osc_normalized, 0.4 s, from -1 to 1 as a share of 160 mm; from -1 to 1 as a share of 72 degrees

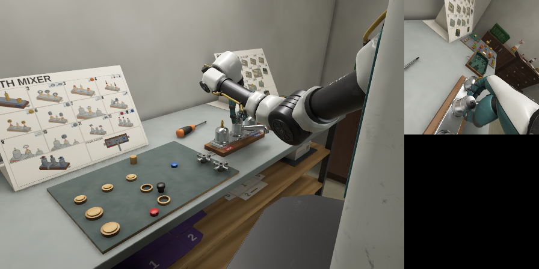R 463 -647 99, 1 1 -100, -18 -98 -1, 30, tips 15 24 124, 24 69 125, 6 68 125, -10 42 57, -21 41 51. Base. Camera 79 219 434, 48 -78 -39, -85 -53 2

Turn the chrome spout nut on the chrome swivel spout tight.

[0.003, -0.001, 0.004, -0.001, -0.002, -0.260, 0.67, -0.018, -0.104, 0.029, 0.007, 0.057, 0.011, 0.001, 0.049, 0.014, 0.000, 0.000, 0.000, 0.000, 0.000, 0.000, 0.000, 0.000, 0.000]
